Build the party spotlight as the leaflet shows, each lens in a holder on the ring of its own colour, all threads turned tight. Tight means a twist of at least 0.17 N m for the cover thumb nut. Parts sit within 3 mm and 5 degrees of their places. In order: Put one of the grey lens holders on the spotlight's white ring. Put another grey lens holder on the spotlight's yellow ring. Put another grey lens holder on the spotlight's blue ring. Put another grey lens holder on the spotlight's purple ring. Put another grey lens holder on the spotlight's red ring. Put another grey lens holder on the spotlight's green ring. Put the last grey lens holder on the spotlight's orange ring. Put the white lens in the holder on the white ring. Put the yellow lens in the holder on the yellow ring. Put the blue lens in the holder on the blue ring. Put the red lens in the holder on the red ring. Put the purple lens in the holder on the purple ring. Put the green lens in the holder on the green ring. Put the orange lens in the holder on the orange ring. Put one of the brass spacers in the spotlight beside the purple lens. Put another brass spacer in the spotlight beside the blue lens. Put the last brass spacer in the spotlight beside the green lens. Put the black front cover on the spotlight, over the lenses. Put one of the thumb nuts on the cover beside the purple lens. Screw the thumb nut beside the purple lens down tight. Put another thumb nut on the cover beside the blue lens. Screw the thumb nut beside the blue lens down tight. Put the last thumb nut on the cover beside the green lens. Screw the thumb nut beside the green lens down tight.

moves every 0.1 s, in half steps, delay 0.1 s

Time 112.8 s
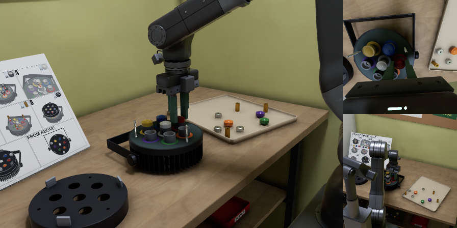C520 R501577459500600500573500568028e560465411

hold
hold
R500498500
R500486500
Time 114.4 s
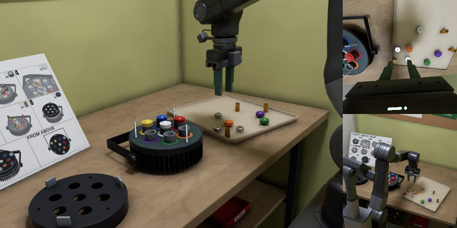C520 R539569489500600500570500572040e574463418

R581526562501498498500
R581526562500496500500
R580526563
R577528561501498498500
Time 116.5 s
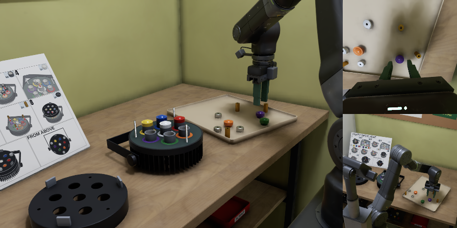C520 R569585513500600500567500575040e577470440

R500516497
R501530496
R501540496
R501540496
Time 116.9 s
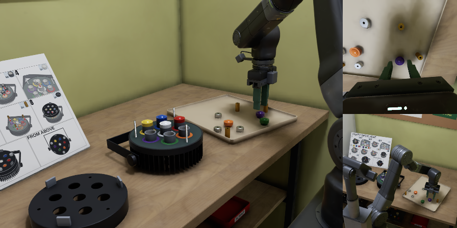C520 R569591513500600500567500575040e576472443

R501526498
R501510498
R500502497
hold
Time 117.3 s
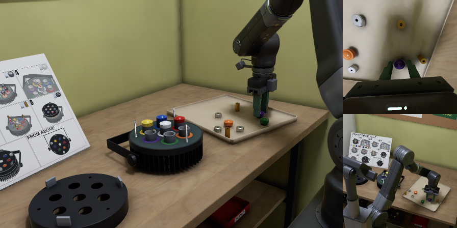C520 R569595513500600500567500575040e575473445

hold
hold
R501498498500500500460
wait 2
R500498497
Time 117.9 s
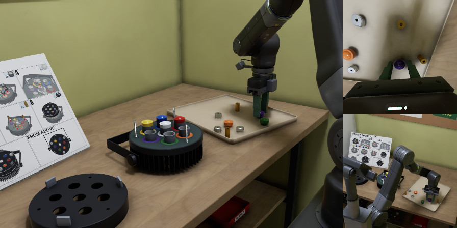C520 R569595513500600500567500575029e575473445

hold
hold
R500486497
R500464497
R493440492
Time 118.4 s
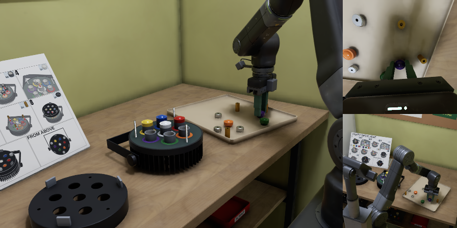C520 R569593513500600500567500575028e576472443

R481422482
R460428466500502500500
R440450447
R426466436
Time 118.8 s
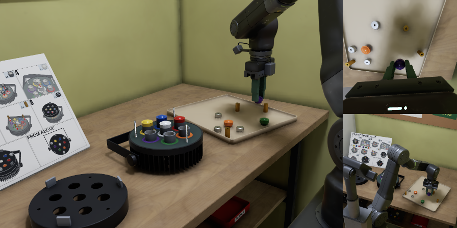C520 R563579508500600501567500574028e576466431

R422472434500502500500
R422476434
R421476435499502502500
R421476435499504502500
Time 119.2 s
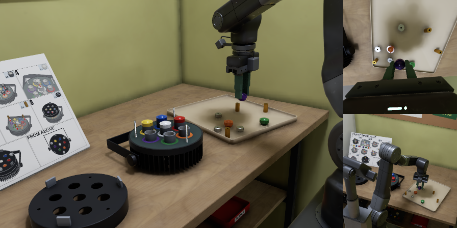C520 R546573494501600501568499573028e574463420

R422474434
R422476434
R421478435499502502500
R420482434
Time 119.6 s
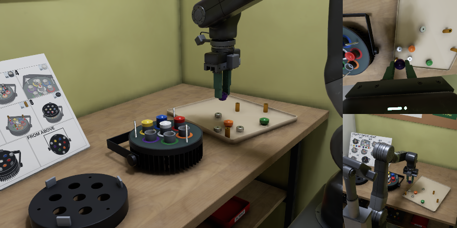C520 R529568479500600501570499572028e573462412

R420484434499502502500
R420490434499502502500
R420494434499504502500
R417498434
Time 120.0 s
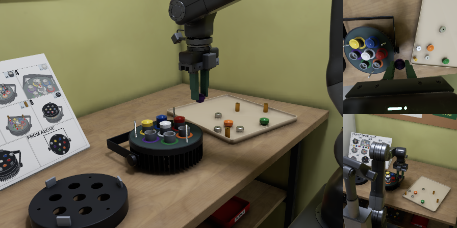C520 R511565465500600501571499570028e569462408

R418500433500502500500
R420500434
R421500435499502502500
R429506444
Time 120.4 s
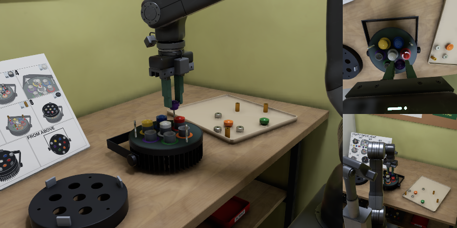C520 R493564450501600501572499569028e562464406

R444516455499502502500
R465528470
R486538486
R497536498
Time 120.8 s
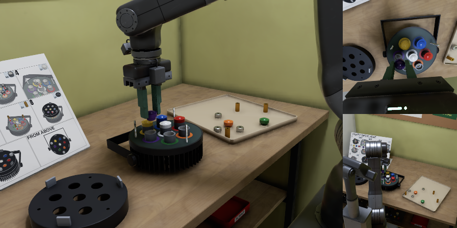C520 R483569442500600500573499568028e554466405

R500522500
R503508500
hold
hold
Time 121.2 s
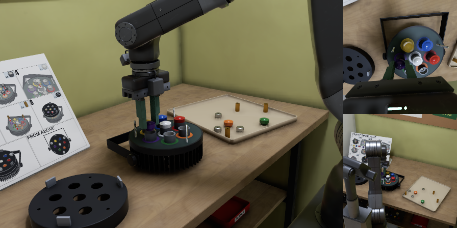C520 R482574442500600500573500568028e553467405

hold
hold
hold
R503498502
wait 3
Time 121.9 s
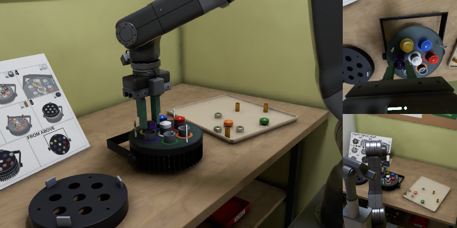C520 R482573442500600500573500568028e553467406

R503506500
R503512500
R503514500
R501514498
R501510498
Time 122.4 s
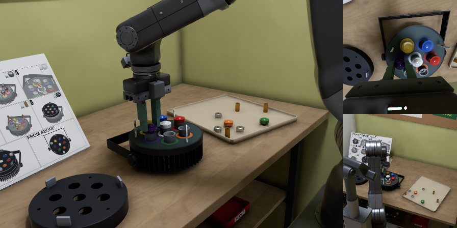C520 R483576442500600500573500568028e552467406

R503506500
hold
hold
R502502501
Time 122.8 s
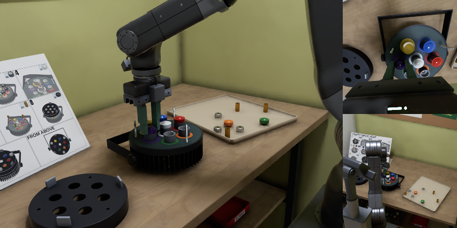C520 R483577442500600500573500568028e551468406

hold
R502502501500500500512
hold
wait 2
R501494498
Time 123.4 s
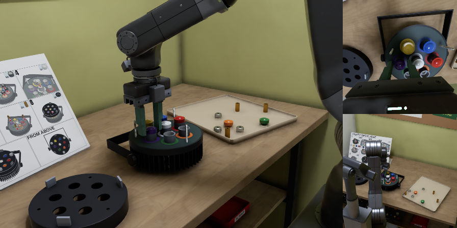C520 R483578442500600500573500568040e551468406

R501472498
R506450502
R529440515
R554444532
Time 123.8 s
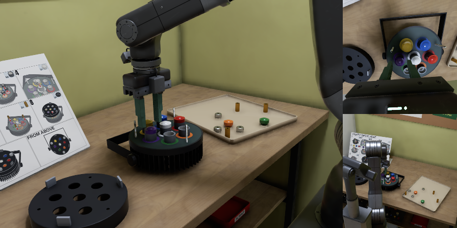C520 R485569443500600500573500568040e557466405

R575466547500498500500
R587488554
R591498556501498498500
R591500559501496498500
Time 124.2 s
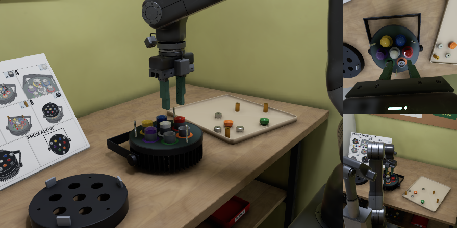C520 R502565455500600500572500569040e568462406

R591502559
R592504558500498500500
R592510558
R592516558501496498500
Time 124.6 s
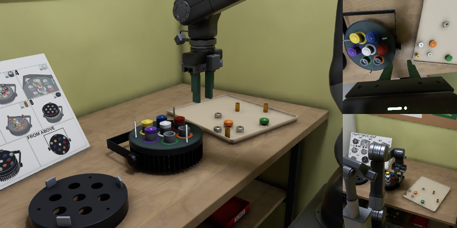C520 R522566468499600500571501571040e575461407

R589520558
R588524557501498498500
R588526557501498498500
R589526558501498498500
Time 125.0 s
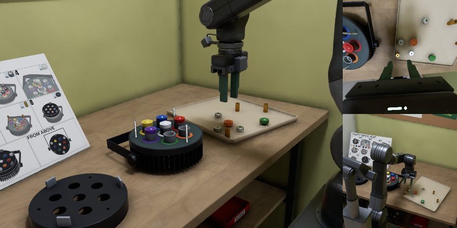C520 R542571480500600500569500572040e578461412

R591526556501498498500
R589528555501496498500
R585528554
R576530550501498498500
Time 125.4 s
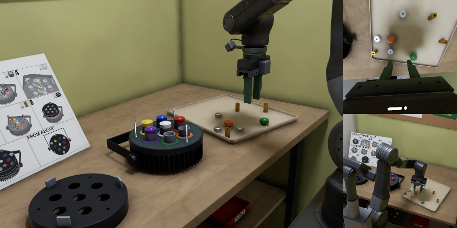C520 R561577492500600500567500574040e579463420

R552538534
R529544518
R511530506
R502514501
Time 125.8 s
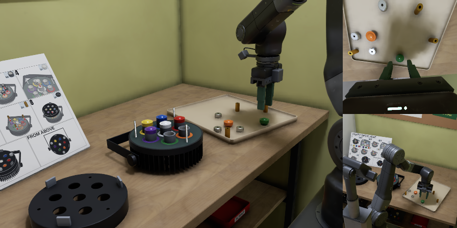C520 R569585497500600500567500574040e579465428

hold
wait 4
R500500497
hold
R500498497
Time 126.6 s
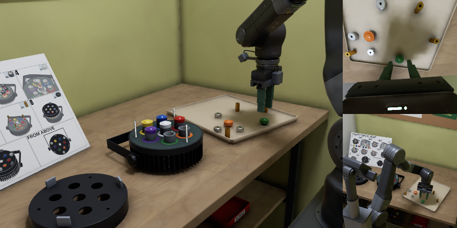C520 R568585497500600500567500574040e578465429

hold
hold
R500516497
R500534497
R501542498
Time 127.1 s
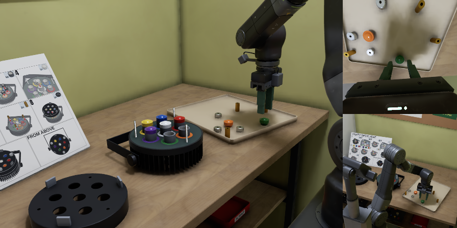C520 R568589497500600500567500574040e577466431

R501538498
R500526497
R500512497
hold
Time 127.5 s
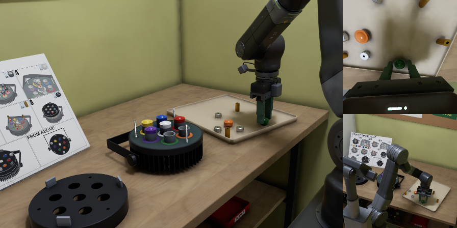C520 R568595497500600500567500574040e576468435

hold
hold
R501498498500500500460
hold
hold
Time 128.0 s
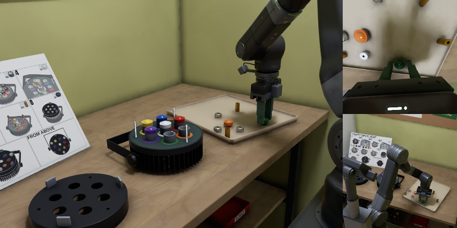C520 R569595497500600500567500574029e576468435

R498500499
hold
hold
R501486498
R501462498
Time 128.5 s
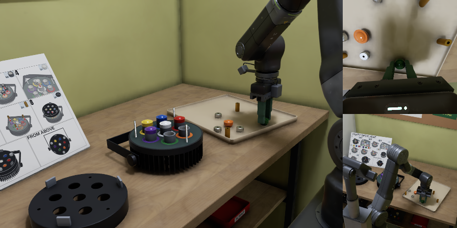C520 R568595497500600500567500574028e576468434

R492436491
R476420479
R454426461
R434446445500502500500
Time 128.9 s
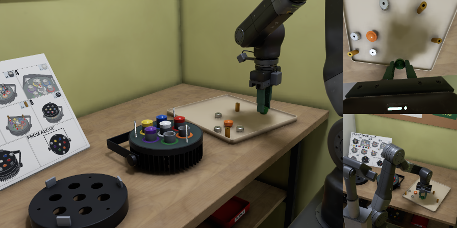C520 R565581494500600500567499574028e579463422

R422464438
R418470435499504502500
R418470433
R418470433499502502500
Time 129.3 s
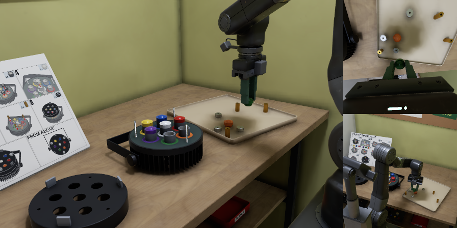C520 R548573481501600501569499573028e580461410

R418472433499502502500
R415474433499504502500
R415478433
R415484433499502502500
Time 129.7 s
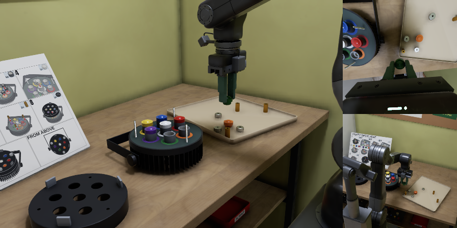C520 R530566466501600501570499571028e580460404

R414490432499502502500
R414496432499504502500
R414500432
R415502433499502502500
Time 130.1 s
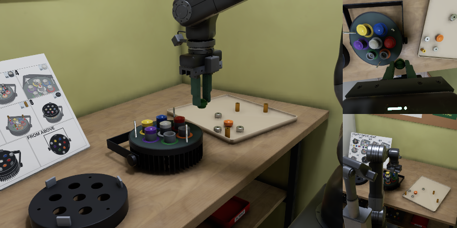C520 R511564452500600501572499570028e575461402

R423506439499502502500
R437516450
R458528467499502502500
R481542485
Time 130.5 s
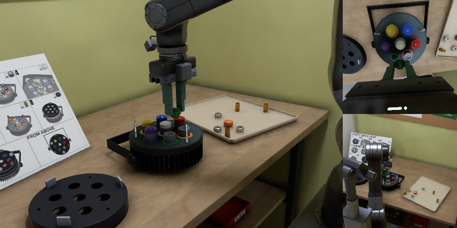C520 R496567439500600501573499569028e566462402

R495538496
R501522498500500500500
R501508498
hold
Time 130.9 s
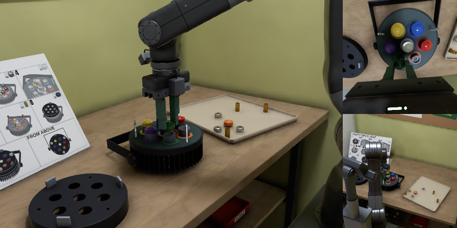C520 R494573438500600500573500568028e563463403

hold
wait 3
R503498502
hold
hold
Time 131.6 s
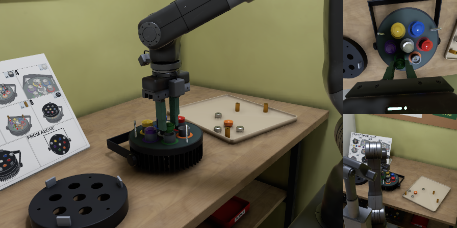C520 R494573438500600500573500568028e563463403

hold
R501506498
R502512497
R504516498
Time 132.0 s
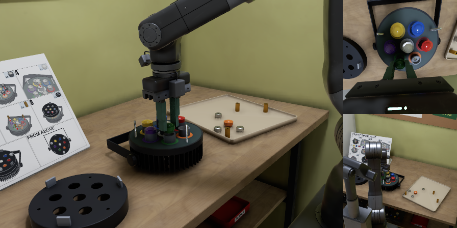C520 R494575438500600500573500568028e562464403

R503514500
R502510501
R500508500
hold
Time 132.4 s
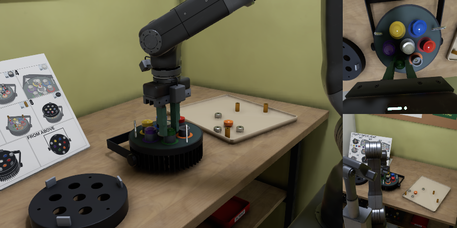C520 R494577438500600500573500568028e561464403

hold
R503502500500500500512
hold
hold
hold
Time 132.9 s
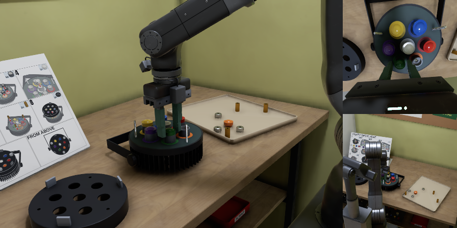C520 R495578438500600500573500568040e561464403

R501486498
R501464498
R510446510
R526440531
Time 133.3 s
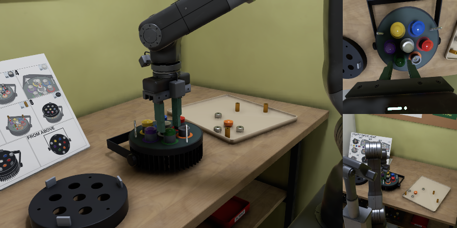C520 R495571439500600500573500568040e565463402

R543452552500498500500
R557476570500496500500
R563494578500496500500
R566500581
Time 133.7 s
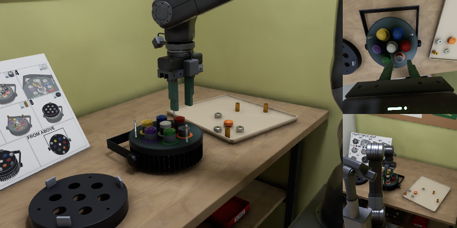C520 R506565453500600500571500570040e572461404

R566504581501496498500
R565510582501496498500
R564518581501496498500
R562526580
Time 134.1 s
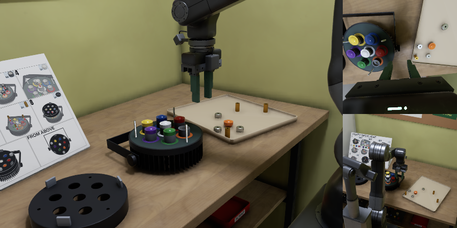C520 R520567471500600500570500572040e573462410

R562532577500496500500
R560538576
R558542572503496500500
R555542566
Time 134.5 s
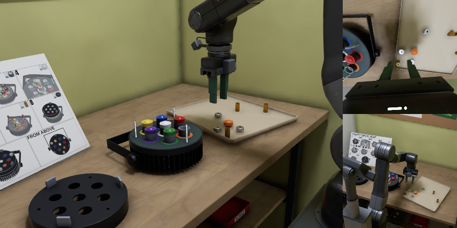C520 R533575487500600500568501574040e570464420

R543544552501498498500
R525548530
R510540513
R503522502
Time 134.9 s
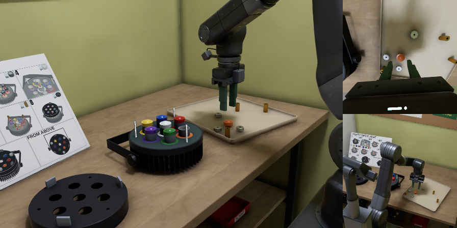C520 R540584495500600500567500574040e568467429

R501508498
hold
hold
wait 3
R500498497
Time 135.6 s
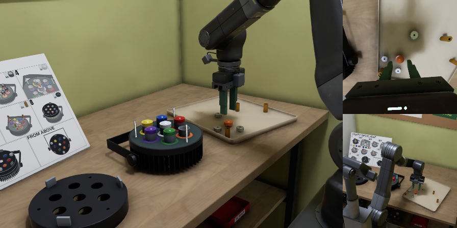C520 R540585495500600500567500574040e567468429

hold
hold
hold
R502516497
R502534497
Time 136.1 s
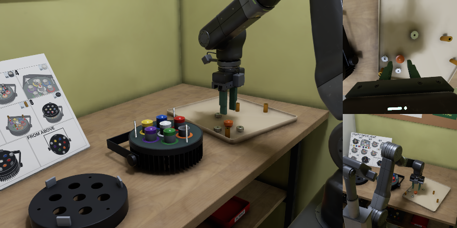C520 R539586495500600500567500574040e567468430

R501540498
R501538498
R502526497
R501512498
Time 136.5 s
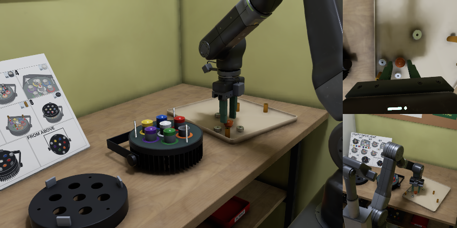C520 R540594495500600500567500574040e564470434

R501502498
hold
hold
R501498498500500500460
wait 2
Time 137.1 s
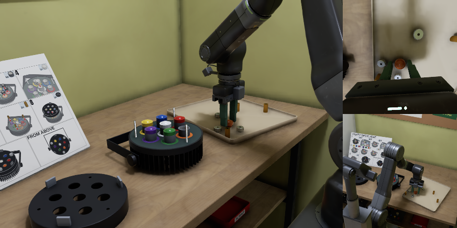C520 R540595495500600500567500574040e564471434

hold
hold
hold
R501488498
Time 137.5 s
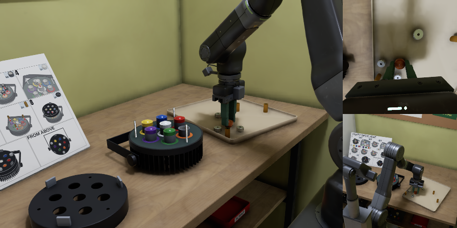C520 R540595495500600500567500574028e564471434

R501466498
R501440498
R500418497
R499404494
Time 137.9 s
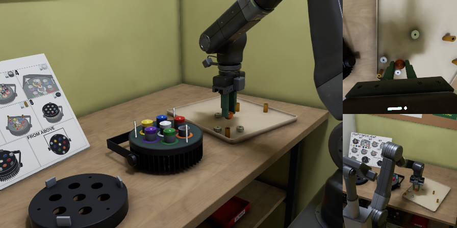C520 R540583495500600500567500574028e568467428

R498400493
R486416479
R464446451500502500500
R449472429500504500500
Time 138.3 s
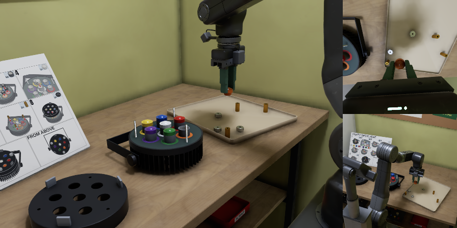C520 R536566490500600500567500574028e574463417

R442490418500504500500
R439498419499504502500
R439500419499504502500
R441500420499504502500
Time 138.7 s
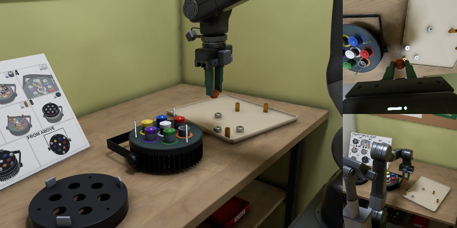C520 R523564472500600501570499572028e574461409

R440500417499504502500
R439500419499504502500
R441500420500504500500
R451506430500504500500
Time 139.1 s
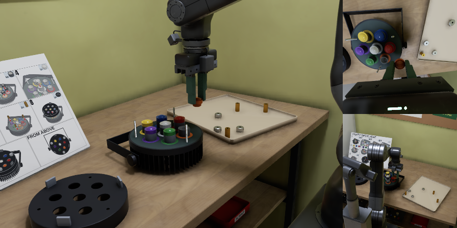C520 R510565455501600501572499570028e573461404

R461516446499504502500
R476530466
R490540484
R498536496
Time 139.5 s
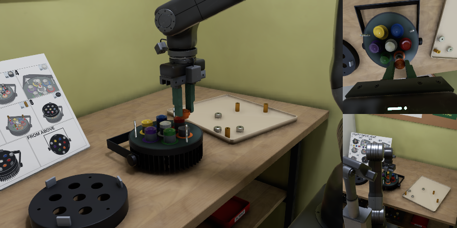C520 R504571446500600501573499568028e569462404

R500520500
R502508501
hold
hold
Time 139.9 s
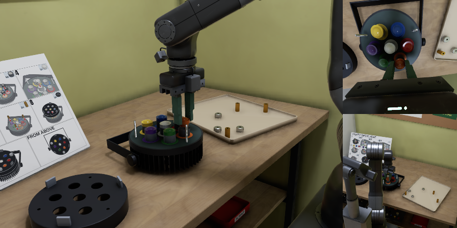C520 R504573447500600500573500568028e567462404

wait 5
R502504501
R502512501
R502516501
R500514500
